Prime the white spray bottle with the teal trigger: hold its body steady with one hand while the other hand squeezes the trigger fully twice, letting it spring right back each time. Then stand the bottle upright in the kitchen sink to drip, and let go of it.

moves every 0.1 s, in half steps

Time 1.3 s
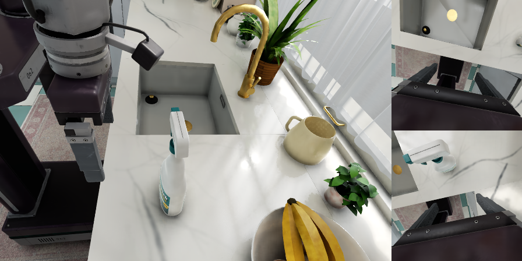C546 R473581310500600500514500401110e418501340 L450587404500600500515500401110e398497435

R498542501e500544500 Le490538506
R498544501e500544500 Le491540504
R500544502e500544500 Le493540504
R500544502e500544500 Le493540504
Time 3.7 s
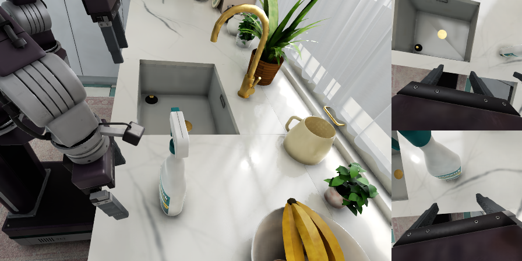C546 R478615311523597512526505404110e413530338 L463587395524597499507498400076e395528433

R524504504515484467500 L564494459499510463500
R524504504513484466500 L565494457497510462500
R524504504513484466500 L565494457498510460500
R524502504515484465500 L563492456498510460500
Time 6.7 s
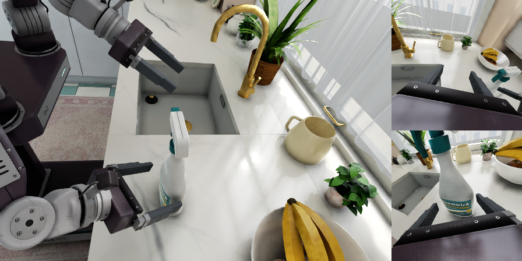C546 R501623319568550554562500422110e422546318 L502582368584552486484500401076e400534422

R551536544
R539530535
R522516520
hold
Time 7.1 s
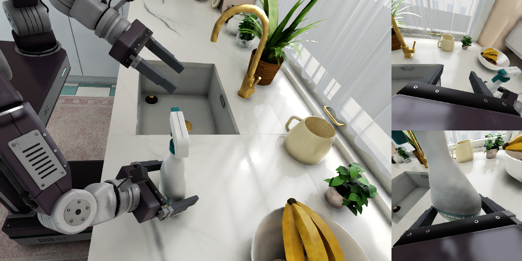C546 R510629326567550554563500422110e429551320 L502582368584552486484500401076e400534422

hold
R498498501500500500460
R500498502500500500460 L498498501
R500498502500500500460
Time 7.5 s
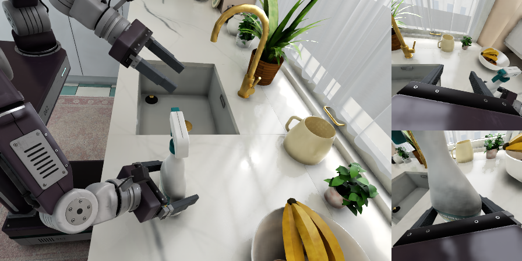C546 R510629326568550554562500422099e429551320 L502582368584552486484500401076e400534422

R498498501500500500460
R498496501500500500490
R498486501500500500490
R498474501500500500490
R498474501
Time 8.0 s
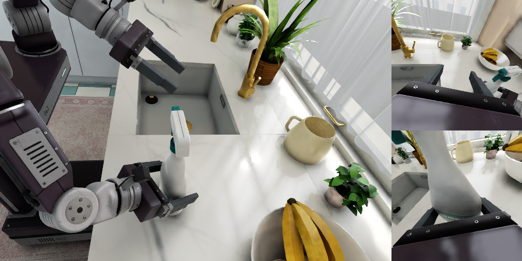C546 R511628326567550554562501422099e428550320 L503582368584552486484500401076e400534422

hold
R495490503
hold
hold
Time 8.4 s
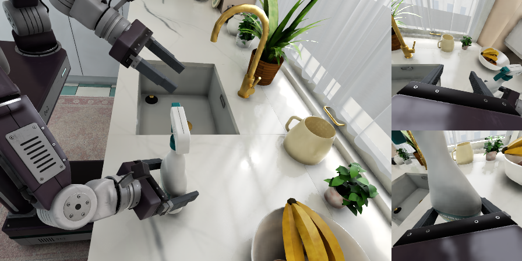C546 R510626326568550554562500422099e428549321 L502582368584552486484500401076e400534422

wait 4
R496492501
hold
hold
hold
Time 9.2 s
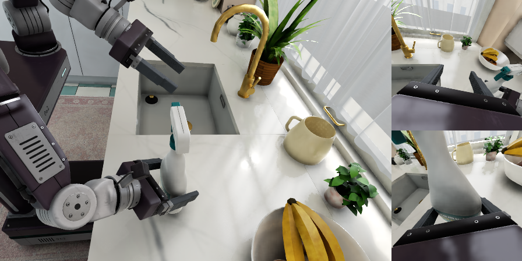C546 R510626326568550554562500422099e428549321 L502582368584552486484500401076e400534422

R508496527500506500500 L504502501
R520496552500510500500 L510506501
R528494569498514500500 L514508502
R530492576499514498500 L514508502
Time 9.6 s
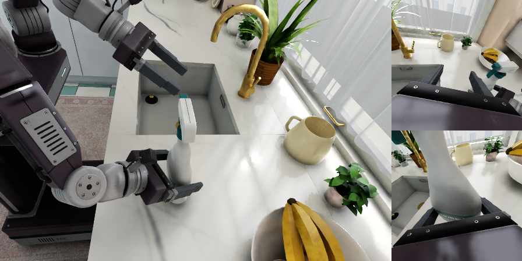C546 R515626335571550549557500418099e429546327 L505583368584552486484500401076e402535421

R530494578500516500500 L515508500
R530494578500516500500 L515508498
R528494575500514500500 L513508497
R526496575500514500500 L513506499
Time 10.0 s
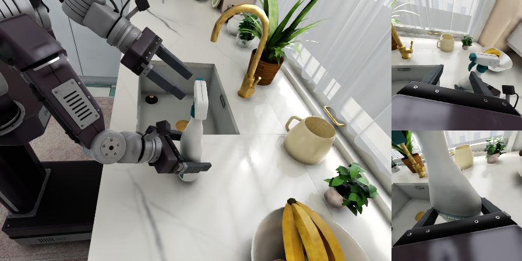C546 R521626349576550542548500412099e432542338 L508585367584553487484500401076e405538419

R524498566500512498500 L513506499
R519502556500508498500 L512506501
R512510542500506500500 L511506499
R507512531 L509506498
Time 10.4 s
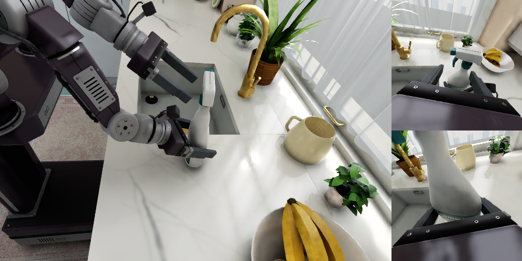C546 R527627361579550536541500409099e435543346 L512587367584552486484500401076e407540418

R502506517
R498500508
hold
hold
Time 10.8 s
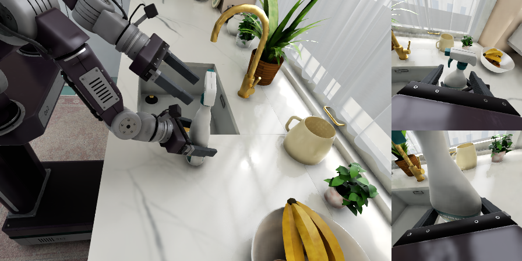C546 R528629364579550535541500409099e436544347 L513588366584552486484500401076e408540418

hold
hold
L526518496
L554534491
L561538489
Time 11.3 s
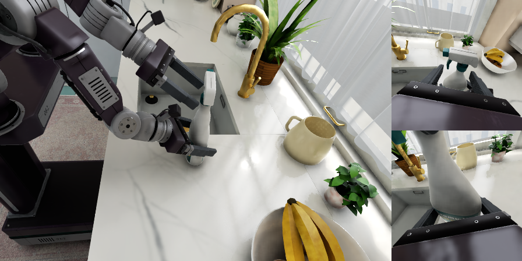C546 R527629364579550535541500409099e436544347 L518592365584553487484500401076e413545415

L550530492
L526516496
L508504500500500498500
hold
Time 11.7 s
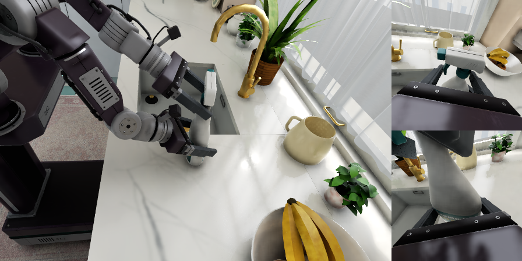C546 R528629364579550535541500409099e436544347 L525596364584553487484500401076e418553413

L498496501500500498460
L498496501500500500460
L495498503500500500460
L497496505500500498490
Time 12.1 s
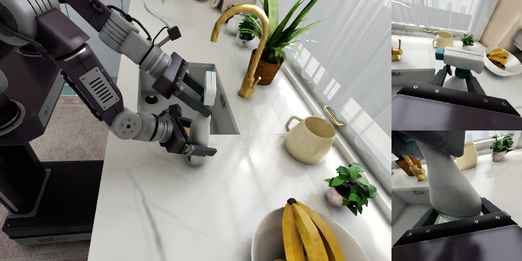C546 R528629364579550536541500409099e436544347 L525596363584553486484500401051e418553413

L497496505500500498525
hold
hold
hold
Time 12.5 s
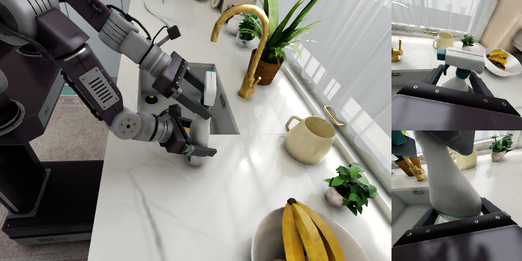C546 R528629364579550535541500409099e436544347 L525596364584552486484500401076e418553413

hold
L497498503500500500460
L497498503500500500460
L497498503500500500460
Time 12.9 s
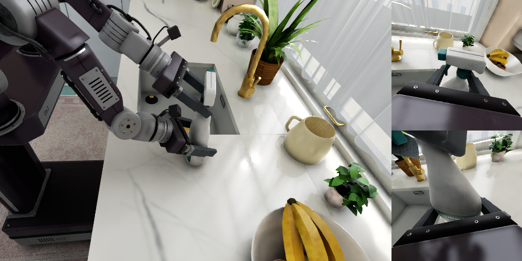C546 R528629364579550535540500409099e436544347 L525596364584552486484500401063e418553413

L496496501500500500460
L497496505502498500490
L497496505502498499490
L497496505502500499490
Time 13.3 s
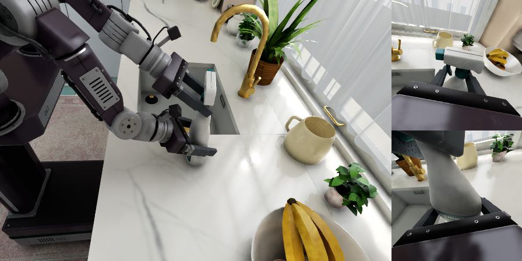C546 R528629364579550536541500409099e436544347 L525596363584552486484499401051e418553413

hold
hold
hold
hold
L497496505502498499525
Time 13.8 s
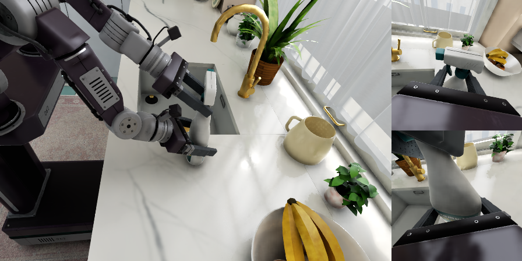C546 R528629364579550536541500409099e436544348 L525596363584552485484499401051e418553413

hold
hold
R498496501
L478486505
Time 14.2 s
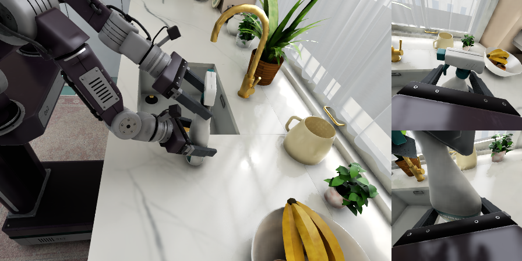C546 R528629364579550535541500409099e436544347 L525596364584552487484500401076e418553413

L446466511
L434460506500500500465
L454474493
L479490486
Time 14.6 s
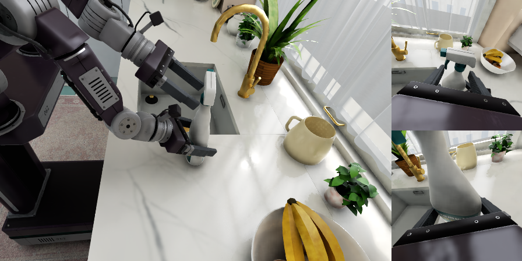C546 R527629364579550535541500409099e436544347 L516590364585551486484500401069e411544415

L492498490
hold
L497498503
hold
hold
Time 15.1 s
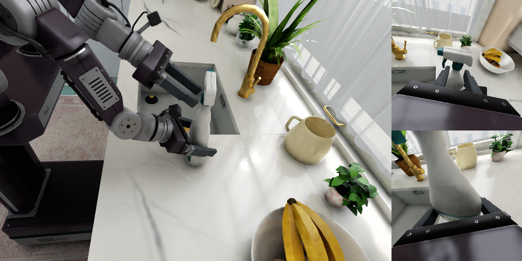C546 R528629364579550535541500409099e436544347 L515590362584552487484500401041e411545414

hold
L521514499
L545528495500502500500
L553534493
L545526495
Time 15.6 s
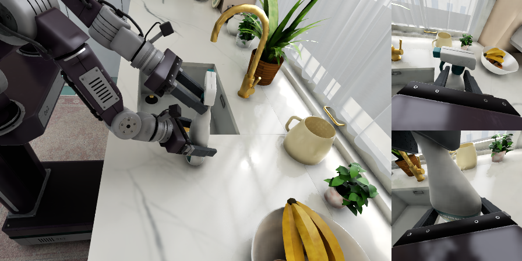C546 R528629364579550535541500409099e436544347 L523595361584553486484500401041e417552412

L525514498
hold
hold
R495500503500500500511 L498498501498500500460
